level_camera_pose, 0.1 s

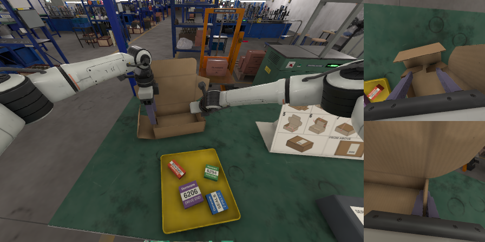R 83 459 527, -13 76 64, 98 0 20, 8. L -136 397 429, 1 100 0, -12 0 99, 79. Base. Head 0 46. Camera 485, 0 71 70, 100 0 0
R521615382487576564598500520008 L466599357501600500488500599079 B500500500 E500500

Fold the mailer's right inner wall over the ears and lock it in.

R521616382487576564598500519000 L465605357500600499489501599080
